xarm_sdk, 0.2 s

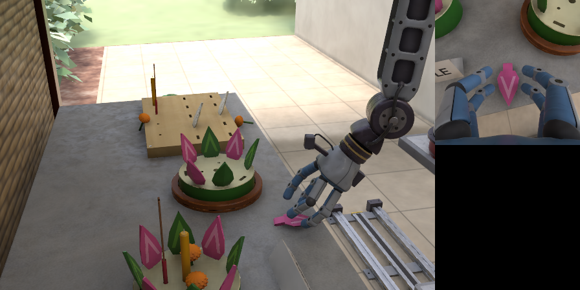R 746 123 859, 60 -13 -79, -21 -98 -1, 50, tips 18 -33 146, 18 33 146, -18 33 147, -18 -33 147. Base. Camera 1043 886 1379, -16 -89 -43, -98 18 -2
arm.set_servo_cartesian([746.0, 123.3, 858.9, -179.6, -37.9, -12.5])
arm.set_gripper_position(335)
arm.move_thumb(18.4, -33.0, 146.4)
arm.move_index(18.4, 32.8, 146.3)
arm.move_middle(-18.4, 33.0, 146.8)
arm.move_ring(-18.4, -32.6, 146.9)
base.move(0.0, 0.0, 0.0)

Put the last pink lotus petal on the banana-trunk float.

arm.set_servo_cartesian([746.1, 123.4, 847.8, -179.8, -38.0, -12.5])
arm.set_gripper_position(337)
arm.move_thumb(18.4, -33.1, 146.4)
arm.move_index(18.4, 33.0, 146.3)
arm.move_middle(-18.4, 32.3, 146.8)
arm.move_ring(-18.4, -32.5, 146.8)
base.move(0.0, -0.1, 0.0)
